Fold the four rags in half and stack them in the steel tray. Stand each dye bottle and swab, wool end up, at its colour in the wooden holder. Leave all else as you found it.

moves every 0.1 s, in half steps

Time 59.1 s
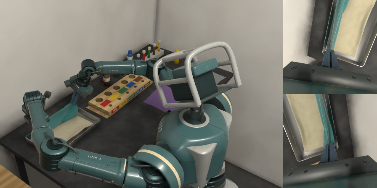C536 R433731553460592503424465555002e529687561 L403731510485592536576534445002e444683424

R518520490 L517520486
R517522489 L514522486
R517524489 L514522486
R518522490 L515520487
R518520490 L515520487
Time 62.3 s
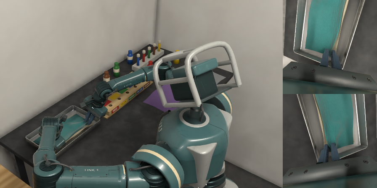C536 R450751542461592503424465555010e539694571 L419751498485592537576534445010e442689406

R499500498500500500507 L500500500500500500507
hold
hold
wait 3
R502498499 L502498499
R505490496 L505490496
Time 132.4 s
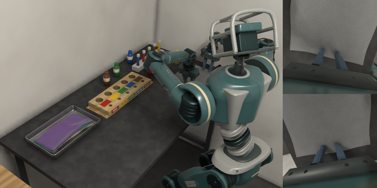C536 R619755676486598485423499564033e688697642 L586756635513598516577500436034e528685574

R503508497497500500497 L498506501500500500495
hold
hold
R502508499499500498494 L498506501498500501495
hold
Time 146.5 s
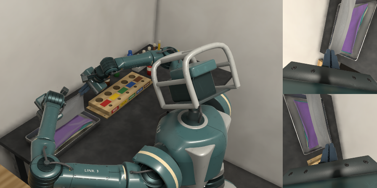C536 R443710546437575519437436545002e544677570 L413710503461575553562564455002e443677400

R449506542514500520500 L447502539514500517500
R454508536511500517500e489510496 L453506534514498517500
R462510529512500514500 L461508528511498517500
R469514526512500514500 L467512523509500514500
R477522522509500511500 L474520519509500511500
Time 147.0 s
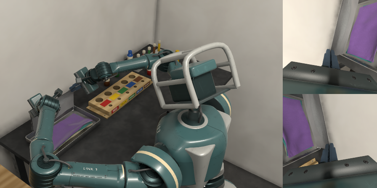C536 R432712555427563526448423537002e541681569 L401712512451563560552577462002e442681405

R482522515508502509500 L479520515508500509500
R486520512506502508500 L483518511506500508500
R494514508
L497504503
hold
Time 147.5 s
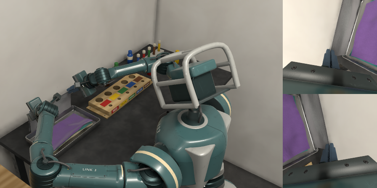C536 R428715557423558529452419534002e540684569 L398716514448558563548581465002e441684406

hold
hold
hold
hold
hold
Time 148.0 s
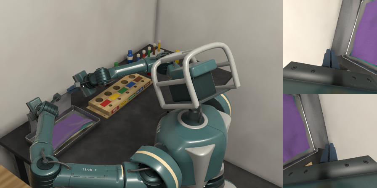C536 R428715557423558529452419534002e540684569 L398716514448558563548581465002e441684406

hold
hold
hold
hold
hold
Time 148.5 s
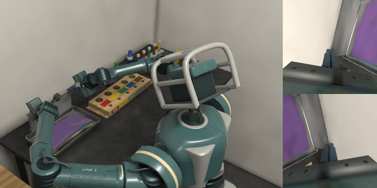C536 R428715557423558529452419534002e540684569 L398716514448558563548581465002e441684406

hold
hold
hold
hold
hold
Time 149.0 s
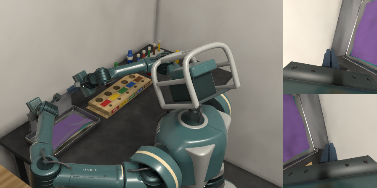C536 R428715557423558529452419534002e540684569 L398716514448558563548581465002e441684406

hold
R499508506 L497504503500498500500
R496516508500500497500 L494510502
R496524508499500496500 L493518504499498498500
R499526506 L494522502497498497500
R504528505498502494500 L497524500495498494500
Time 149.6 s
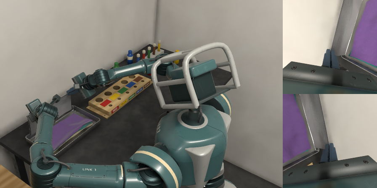C536 R427719557424559528451420535002e539685569 L397719514449559562549580465002e441686407

R507528502494502490500 L503524497494498492500
R515526496491502486500 L512524490490498488500
R524524488489500483500 L517522483487498485500e501490502
R527524485489500483500 L520522481487498485500e502488499
R527526488490502482500 L522524482489498483500
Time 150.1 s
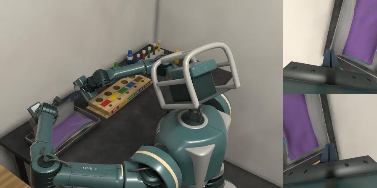C536 R432725555432570522442430541002e539686569 L401726512456570556558570458002e441685408

R525528489492502484500 L518524485490498485500
R522528489491500486500 L517524483490498488500
R521528491491500486500 L517524483490500488500
R521528491491502486500 L517526486490500488500
R521528491491502486500 L515526487490498488500
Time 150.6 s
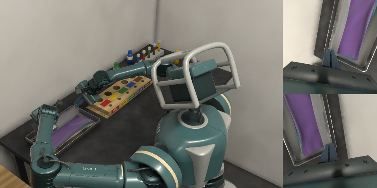C536 R437732551441580516434442547002e539687569 L406732508466580550566558453002e441685407

R524528491491500486500 L517526486491498489500
R522528492493500488500 L517526486491498489500
R521528491494502490500 L516526484491498489500
R521528491495502488500 L514526486492500491500
R521528491495500488500 L516526484492500491500
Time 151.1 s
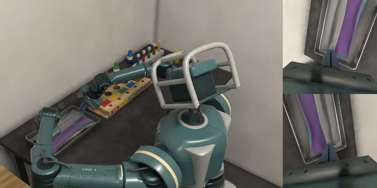C536 R442739547450586510429452551002e539689569 L412739504474586544571548449002e441687407

R521528491494500490500 L516524484492498491500
R522528492494500490500 L517524486492498491500
R522528492494500490500 L517526486494498492500
R521526491495502491500 L516526484494498492500
R521524491496502493500 L514522486494498492500
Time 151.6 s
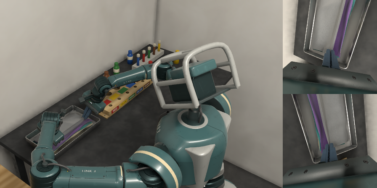C536 R447746544457590505425461553002e540692570 L417746501481590539575539447002e441689406

R519522492496500493500 L513518487495500494500
R515518496496500493500 L509516489496500495500
R512514498 L506512492496498498500
hold
R505506503 L499502498
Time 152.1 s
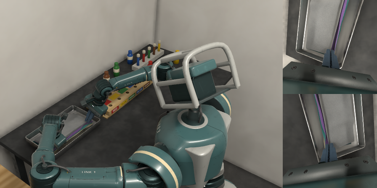C536 R450749542460592502423465554002e540693570 L419749498484592536576535446002e440690405

hold
hold
R504502505500500497510 L497502500499500498510
R504502505500500497508 L497502500499500498508
hold
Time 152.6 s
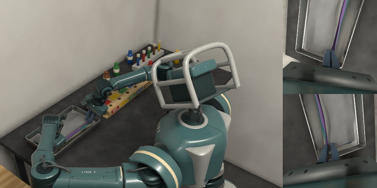C536 R450749542461592502423466554010e540693571 L419749498485592536576534445002e441690405

R500502500
hold
hold
R500500500500500500507 L500500500500500500507
hold
hold
